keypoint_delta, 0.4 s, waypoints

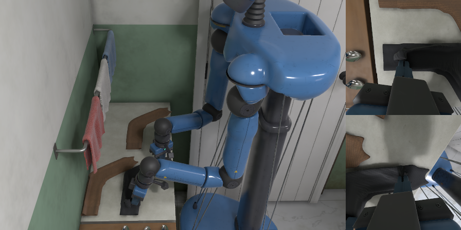R -35 1211 1199, -5 100 7, 80 0 60, 3. L -131 1208 970, -29 96 5, 17 0 98, 3. Base. Camera 2014, 1 62 79, 100 -2 0

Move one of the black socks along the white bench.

R507503502487499491511499509 L500503495502500514497500485 B500500500
